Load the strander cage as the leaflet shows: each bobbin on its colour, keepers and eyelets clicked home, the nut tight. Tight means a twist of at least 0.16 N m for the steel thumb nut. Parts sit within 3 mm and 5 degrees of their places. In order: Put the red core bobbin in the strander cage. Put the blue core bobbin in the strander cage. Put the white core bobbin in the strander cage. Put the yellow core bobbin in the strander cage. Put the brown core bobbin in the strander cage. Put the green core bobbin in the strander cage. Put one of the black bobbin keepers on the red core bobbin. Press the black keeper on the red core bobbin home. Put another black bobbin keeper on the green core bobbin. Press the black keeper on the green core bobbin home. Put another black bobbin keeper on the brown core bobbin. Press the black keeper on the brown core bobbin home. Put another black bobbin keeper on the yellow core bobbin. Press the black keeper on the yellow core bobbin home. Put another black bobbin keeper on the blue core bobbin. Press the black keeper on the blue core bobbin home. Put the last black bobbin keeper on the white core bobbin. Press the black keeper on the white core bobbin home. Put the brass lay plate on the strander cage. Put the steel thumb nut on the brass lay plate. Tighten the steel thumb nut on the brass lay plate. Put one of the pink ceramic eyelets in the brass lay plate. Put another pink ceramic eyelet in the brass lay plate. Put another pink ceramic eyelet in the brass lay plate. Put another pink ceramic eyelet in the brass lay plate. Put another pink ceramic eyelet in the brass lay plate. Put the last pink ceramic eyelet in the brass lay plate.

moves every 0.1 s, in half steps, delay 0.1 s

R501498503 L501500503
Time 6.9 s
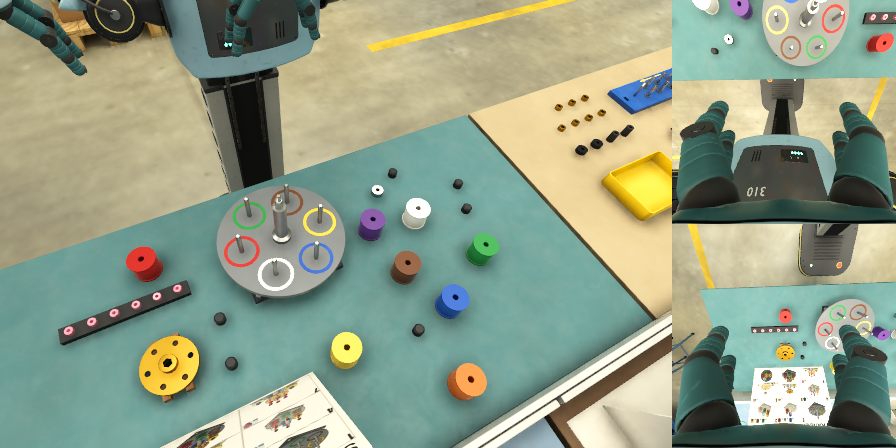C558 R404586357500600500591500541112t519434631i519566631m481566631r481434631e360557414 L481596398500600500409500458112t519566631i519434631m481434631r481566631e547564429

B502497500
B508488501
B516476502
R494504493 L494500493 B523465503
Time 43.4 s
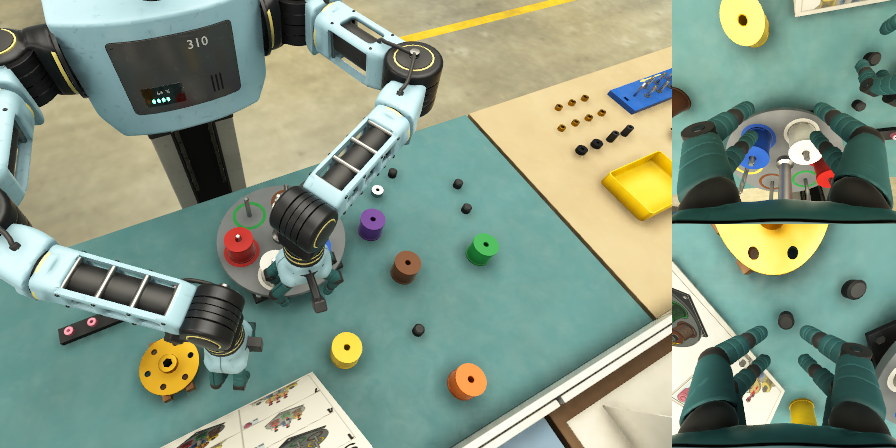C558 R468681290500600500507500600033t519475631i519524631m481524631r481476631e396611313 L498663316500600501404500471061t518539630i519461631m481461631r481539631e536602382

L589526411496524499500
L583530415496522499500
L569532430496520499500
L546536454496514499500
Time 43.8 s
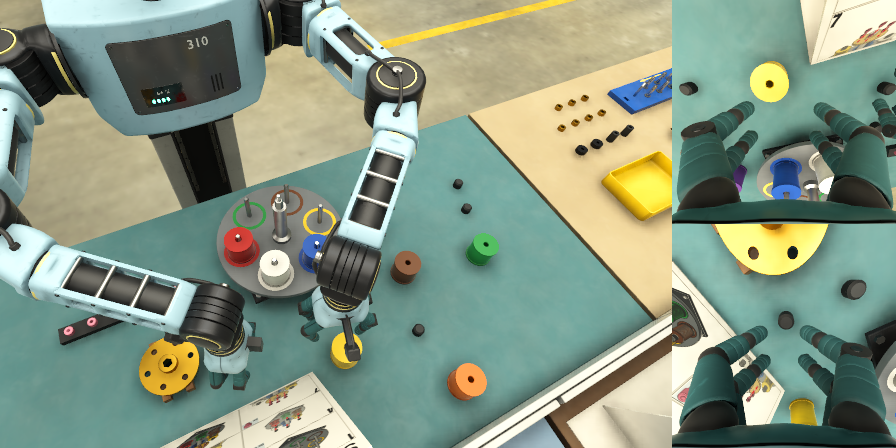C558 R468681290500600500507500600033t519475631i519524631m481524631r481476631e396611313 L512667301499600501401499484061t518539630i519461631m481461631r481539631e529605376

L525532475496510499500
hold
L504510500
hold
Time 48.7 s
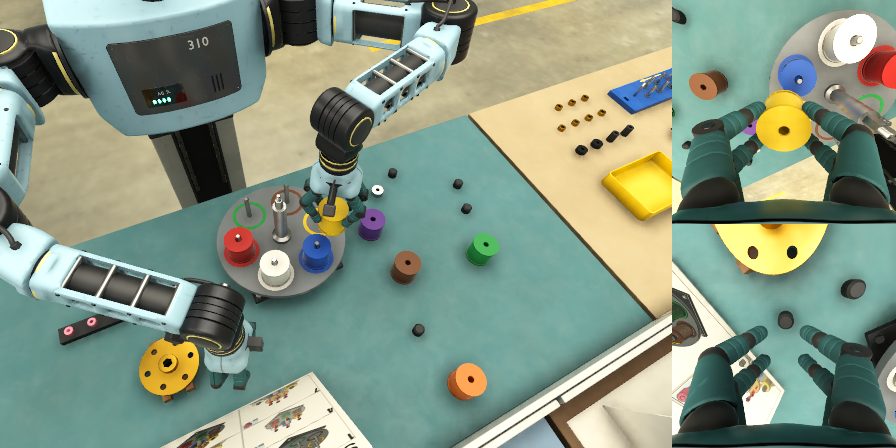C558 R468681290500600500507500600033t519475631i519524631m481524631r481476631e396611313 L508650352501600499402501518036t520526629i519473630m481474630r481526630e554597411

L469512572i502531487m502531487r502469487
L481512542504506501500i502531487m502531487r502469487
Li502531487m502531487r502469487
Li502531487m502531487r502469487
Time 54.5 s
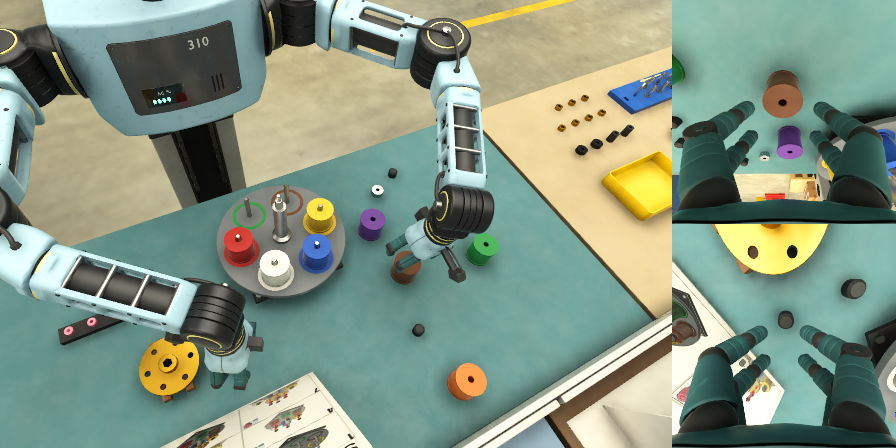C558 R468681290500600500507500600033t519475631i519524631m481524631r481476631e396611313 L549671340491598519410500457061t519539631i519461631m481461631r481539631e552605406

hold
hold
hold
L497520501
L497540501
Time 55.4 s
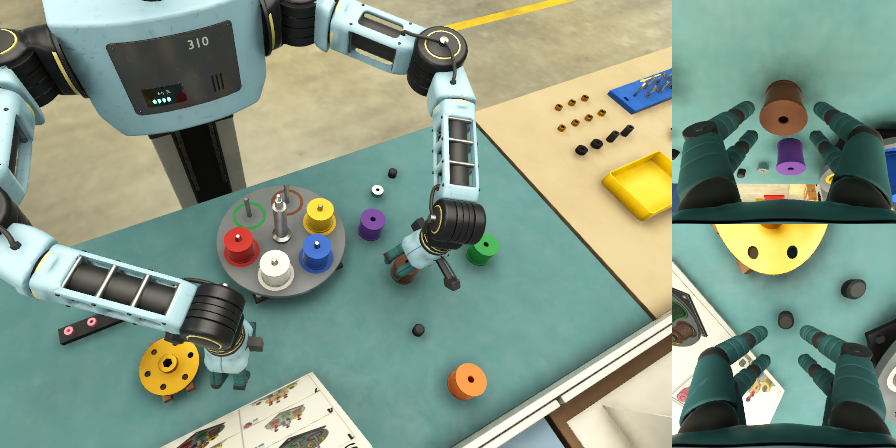C558 R468681290500600500507500600033t519475631i519524631m481524631r481476631e396611313 L550681340491598519410500456061t519539631i519461631m481461631r481539631e552609405

L497522503t500488500i500512500m500512500r500488500
Lt500488500i500512500m500512500r500488500
L499504502i500508500m500508500
L499498502t500495499i500509498m500509498r500491498
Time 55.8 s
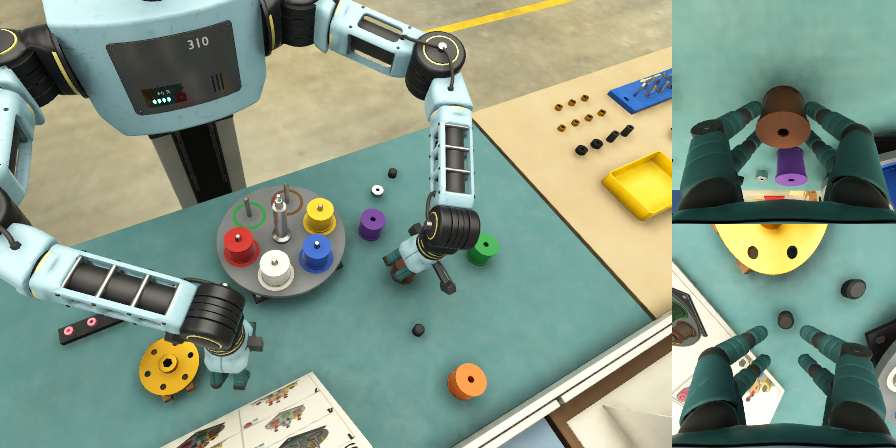C558 R468681290500600500507500600033t519475631i519524631m481524631r481476631e396611313 L549684340491598519410500456041t519528631i519470631m481471631r481529631e551611404

L499486502t500486495i500522493m500521493r500480493
L497472501t500484494i500526491m500525491r500476491
L497454501t500483494i500526490m500525491r500476491
L497444501t500485496i500524492m500523493r500478493
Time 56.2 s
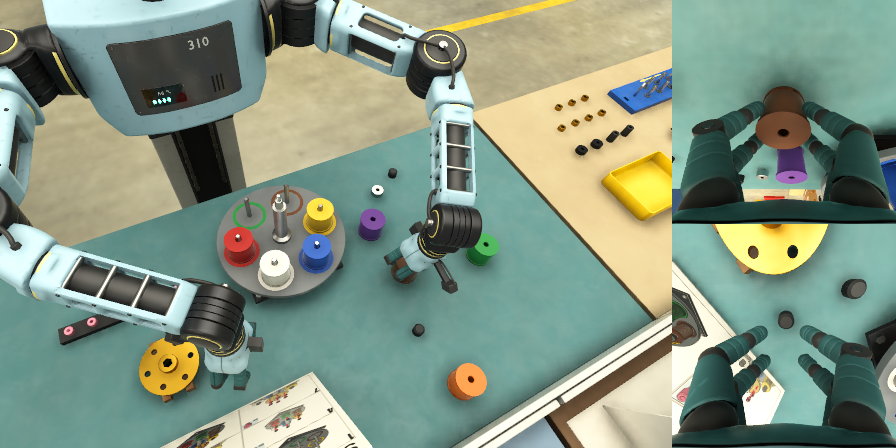C558 R468681290500600500507500600033t519475631i519524631m481524631r481476631e396611313 L550682340491598519410500456038t519526630i519472631m481473631r481526630e552610404

L497454501i500526491m500525492r500477492
L497470501t499482494i500529489m500528489r500474490
Lt499480493i500532487m500531487r500470488
Lt499479493i500534486m500533486r500469487
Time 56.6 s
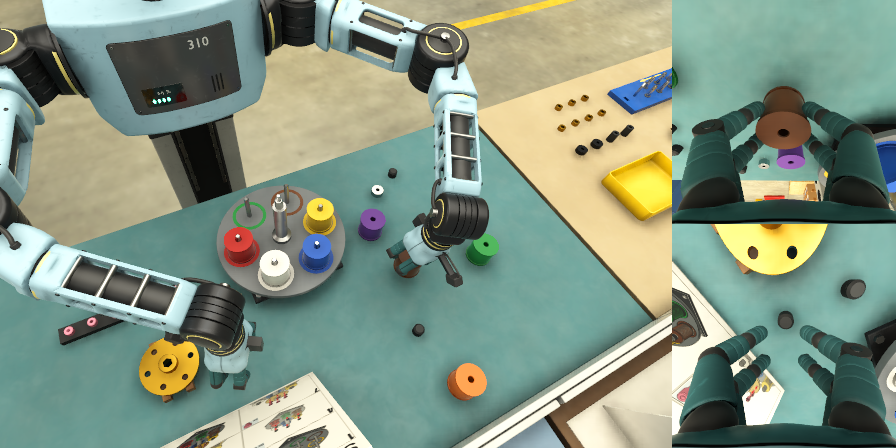C558 R468681290500600500507500600033t519475631i519524631m481524631r481476631e396611313 L550676340491598519410500456037t519526630i519473631m481473631r481526630e552608405

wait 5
L495496502
hold
hold
L497496501
hold
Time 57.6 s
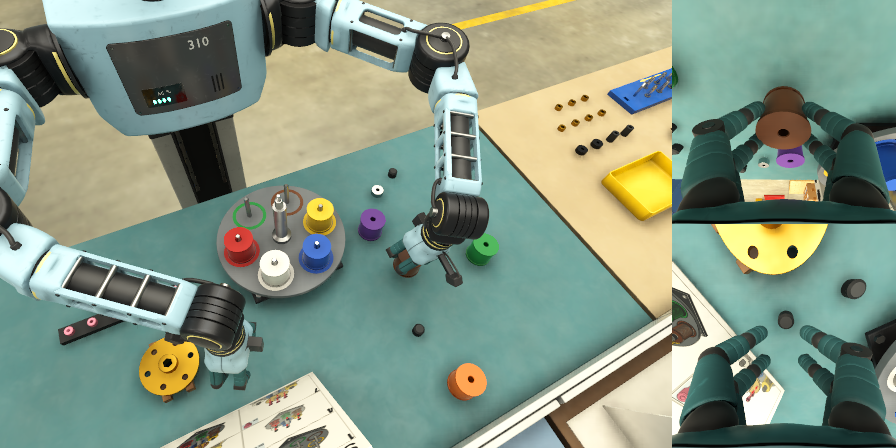C558 R468681290500600500507500600033t519475631i519524631m481524631r481476631e396611313 L549676340491598519410500456037t519526630i519473631m481474631r481526630e552607406

hold
L484486513
L467470528
L444450549
L425432565e517468556
L408422575500500500500
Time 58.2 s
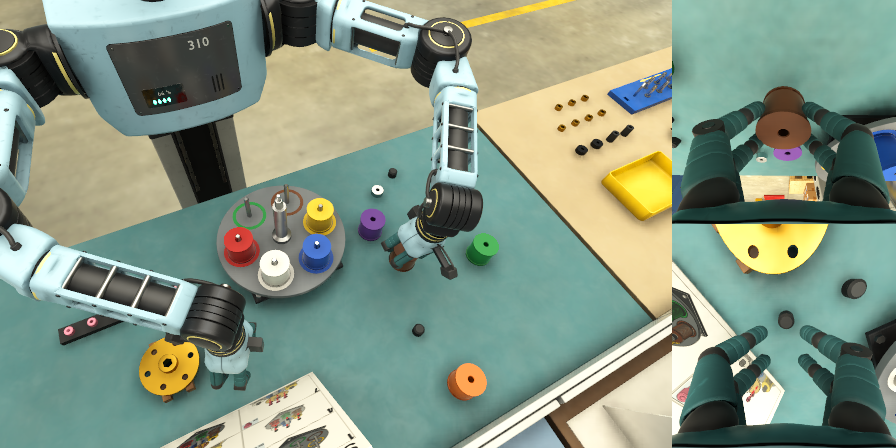C558 R468681290500600500507500600033t519475631i519524631m481524631r481476631e396611313 L546672343491598518410500456037t519526630i519473631m481474631r481526630e554606409

L398418578500500500500
L391420579
L386422575
L381428573502500501500
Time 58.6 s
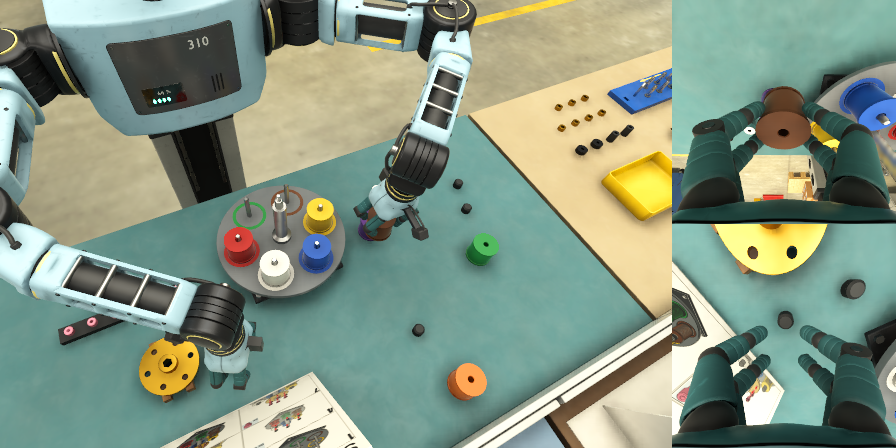C558 R468681290500600500507500600033t519475631i519524631m481524631r481476631e396611313 L531660355492598517410500456037t519526630i519473631m481474631r481526630e556601419

L376436569
L366454567
L361470563502500501500
L359492556e485480445
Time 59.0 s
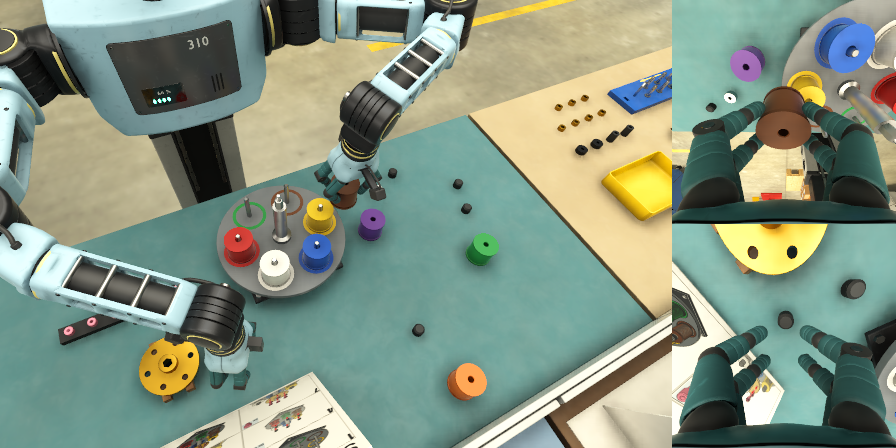C558 R468681290500600500507500600033t519475631i519524631m481524631r481476631e396611313 L511650366492598517410501456037t519526630i519473631m481474631r481526630e556598421

L366508550502500501500e480480432
L389520540
L419524530
L451518519
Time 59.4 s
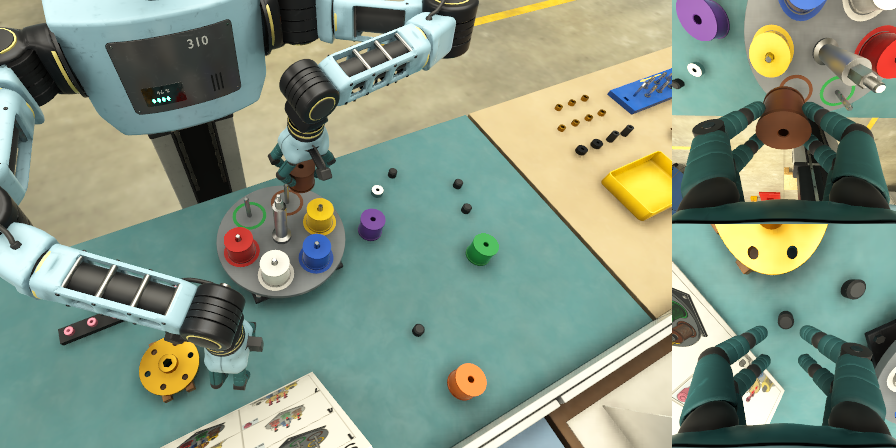C558 R468681290500600500507500600033t519475631i519524631m481524631r481476631e396610313 L491650374493598517410502457037t519526630i519473631m481474631r481526630e554595412

L477510510499500502500
hold
hold
hold
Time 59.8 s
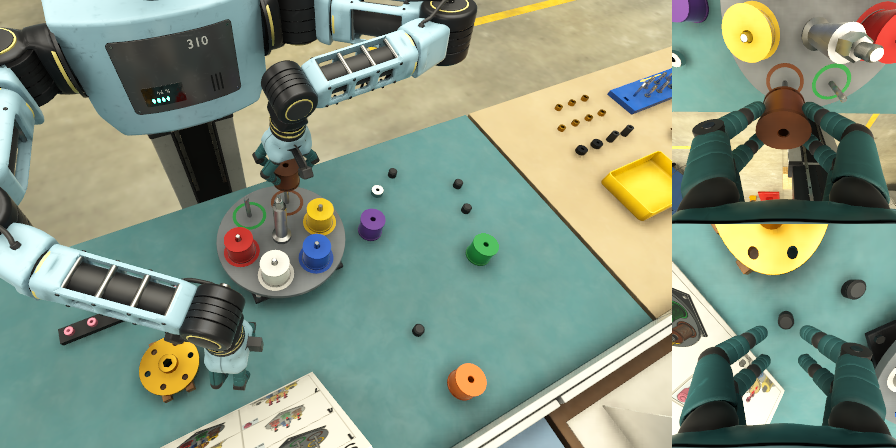C558 R468681290500600500507500600033t519475631i519524631m481524631r481476631e396610313 L485653376493598517410501456037t519526630i519473631m481474631r481526630e553595408

hold
hold
hold
L499500502
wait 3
L497506501
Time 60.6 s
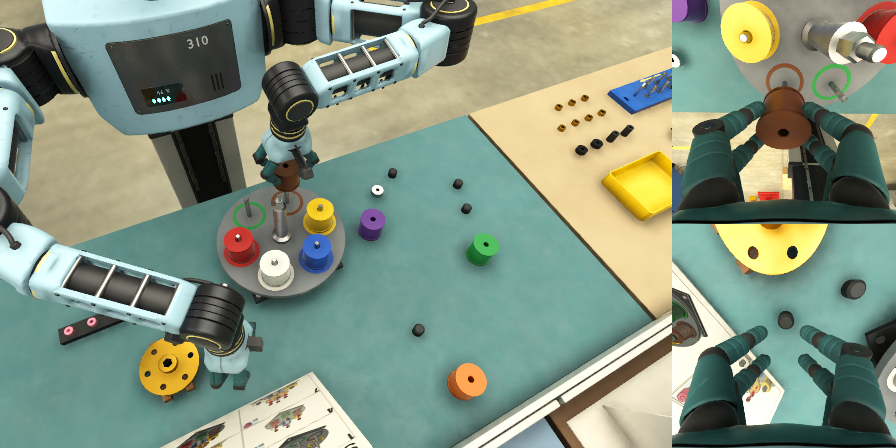C558 R468681290500600500507500600033t519475631i519524631m481524631r481476631e396610313 L485653376492598517410501456037t519526630i519473631m481474631r481526630e553596409

L497514501
L497522501
L497528501
L497538501
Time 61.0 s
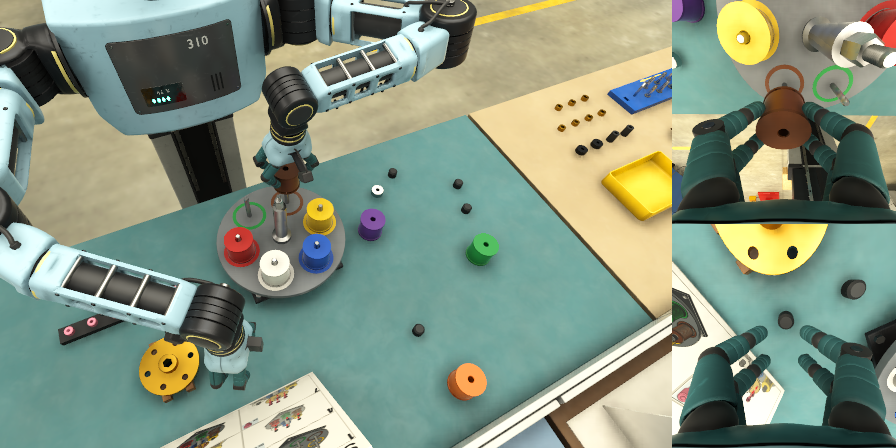C558 R468681290500600500507500600033t519475631i519524631m481524631r481476631e396610313 L485656376492598517410501456037t519526630i519473631m481474631r481526630e553597408

L497548501
L499560502
L499564502
L499556502
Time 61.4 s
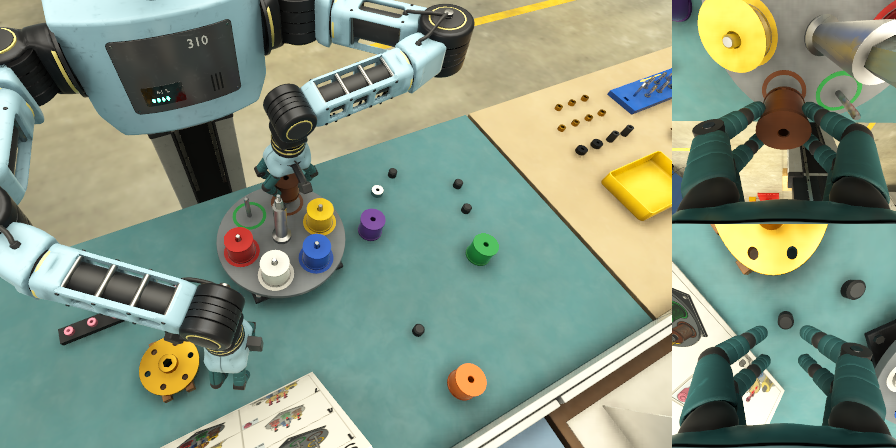C558 R468681290500600500507500600033t519475631i519524631m481524631r481476631e396610313 L485664376492598517410501456037t519526630i519473631m481474631r481526630e553600407

L499544502
L499528502
L499518502
hold
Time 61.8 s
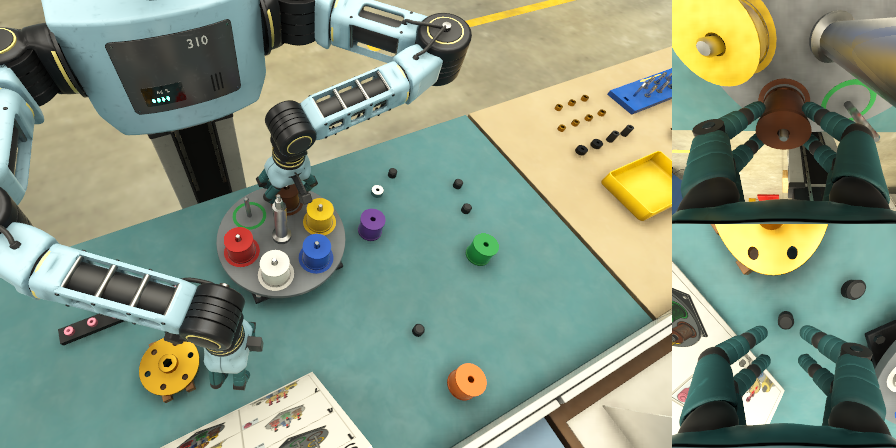C558 R468681290500600500507500600033t519475631i519524631m481524631r481476631e396610313 L485671376493598517410501456037t519526630i519473631m481474631r481526630e553604406

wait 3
Lt500489497i500518494m500517494r500483495
Lt499500500i500501500m500501500r500501500
Lt500502500i500498500m500498500r500502500
L498494499t500504500i500496500m500496500r500504500
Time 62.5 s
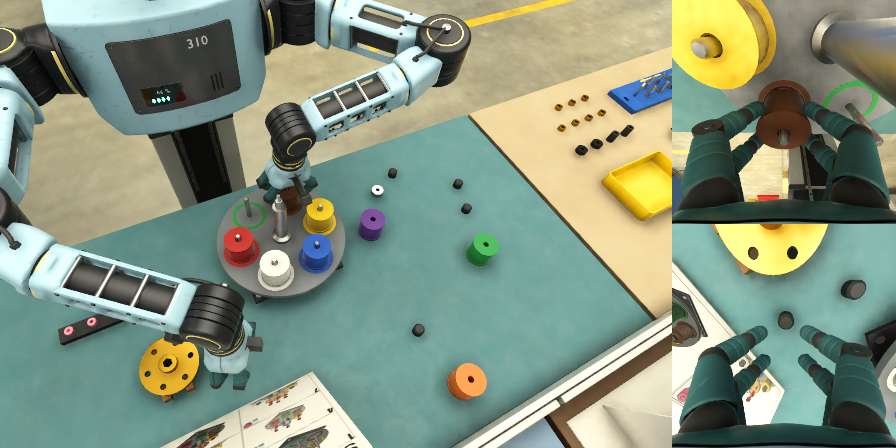C558 R468681290500600500507500600033t519475631i519524631m481524631r481476631e396610313 L485672376493598517410501456039t519528630i519472631m481473631r481527631e553605406

L497478501t500510500i500490500m500489500r500510500
L502458501t500512500i500489500m500488500r500512500
L518428503498500499500t500507501i500493500m500492500r500508500
L542410504497500497500m500497500
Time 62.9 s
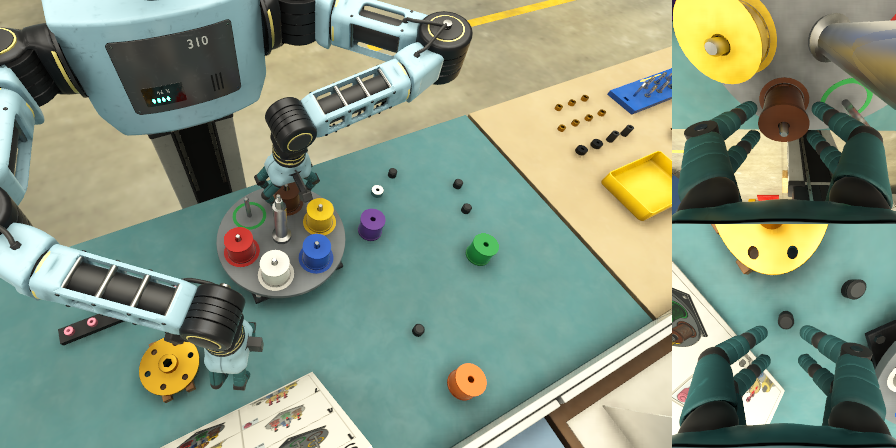C558 R468681290500600500507500600033t519475631i519524631m481524631r481476631e396610313 L485668376493598517410501456059t519538630i519463631m481463631r481537631e553603407

L577416502497500497500e521464582
L608436504497500497500
L630464502494500498500
L642484500495500496500
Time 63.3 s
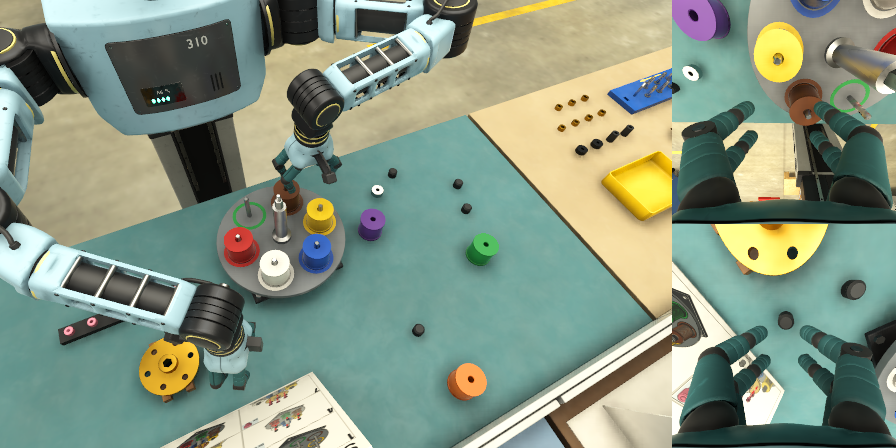C558 R468681290500600500507500600033t519475631i519524631m481524631r481476631e396610313 L498656375494599514410500456061t519539631i519461631m481461631r481539631e556598418

L647500494495500496500
L647508487495500496500
L645512476495500496500
L642516468496500494500
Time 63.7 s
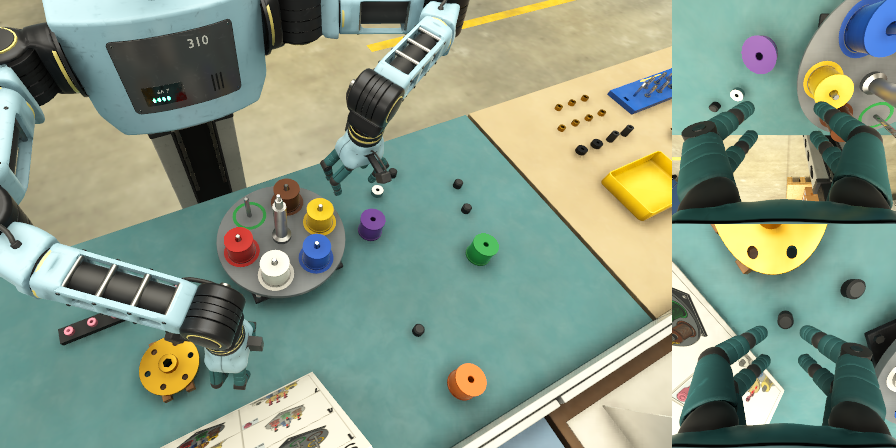C558 R468681290500600500507500600033t519475631i519524631m481524631r481476631e396610313 L521655374494599511410499456061t519539631i519461631m481461631r481539631e557601435

L642518457494500493500
L639520452494500493500
L638522449494500493500
L638522451494500493500e501496470
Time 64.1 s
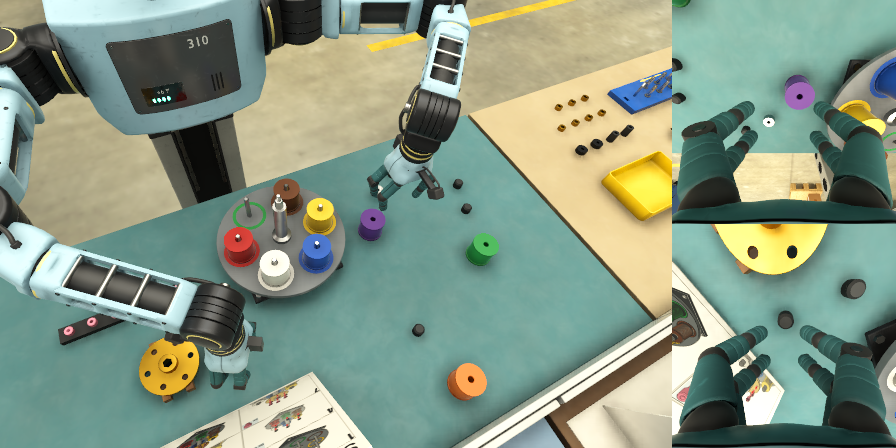C558 R468681290500600500507500600033t519475631i519524631m481524631r481476631e396610313 L543658366495600508410499456061t519539631i519461631m481461631r481539631e557603438

L638522456492500493500
L641522459492500493500
L644522462492500493500
L643524466491500494500
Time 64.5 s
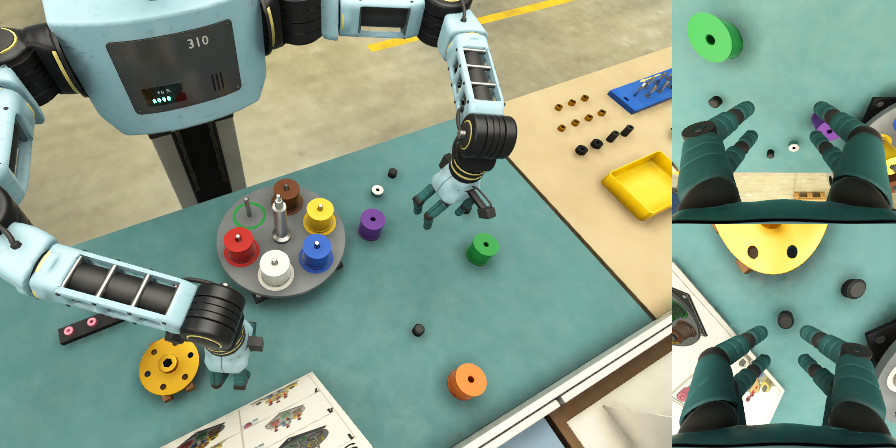C558 R468681290500600500507500600033t519475631i519524631m481524631r481476631e396610313 L566662359497600505410499456061t519539631i519461631m481461631r481539631e557602433

L638532471491500494500
L626538475
L597542483494500493500
L565542489
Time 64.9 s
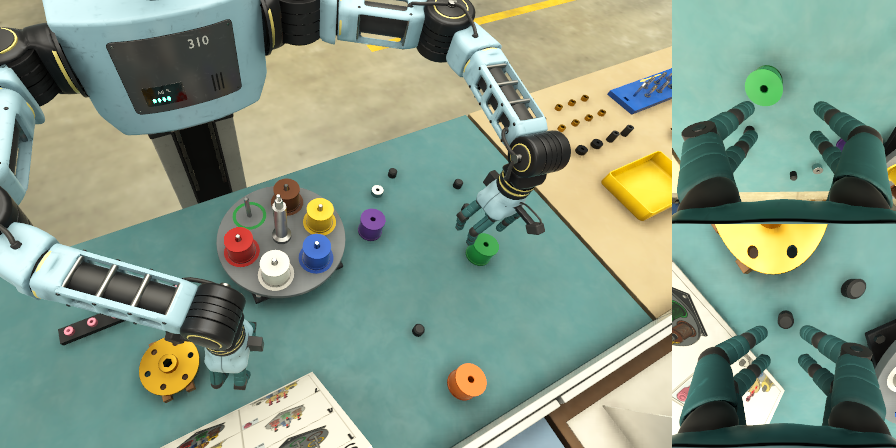C558 R468681290500600500507501600033t519475631i519524631m481524631r481476631e396610313 L587667354497600502410498456061t519539631i519461631m481461631r481539631e557604424

L534530496
L515516500
hold
hold
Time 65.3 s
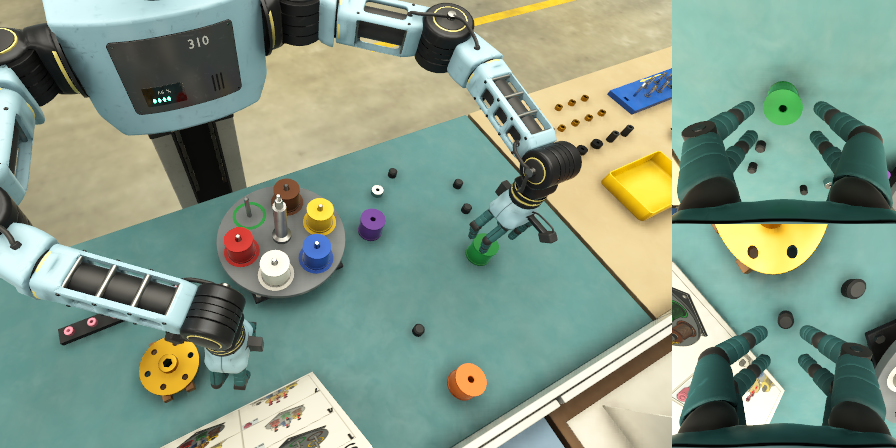C558 R468681290500600500507500600033t519475631i519524631m481524631r481476631e396610313 L594672352499600500410500456061t519539631i519461631m481461631r481539631e556606419

hold
hold
L497520501
L497540501499502497500
L497556503
